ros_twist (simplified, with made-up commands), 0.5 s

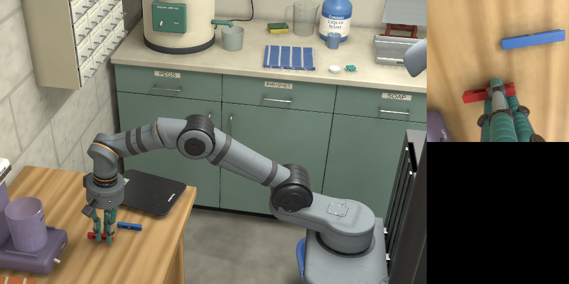R 716 32 25, 11 1 -99, -83 -54 -10, 19. Camera 201 1145 1138, 15 -82 -55, -98 -19 1

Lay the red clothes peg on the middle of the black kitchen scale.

twist: {linear: {x: -0.051, y: -0.135, z: 0.099}, angular: {x: 0.00, y: 0.00, z: 0.00}}
gripper: {position: 0.000}
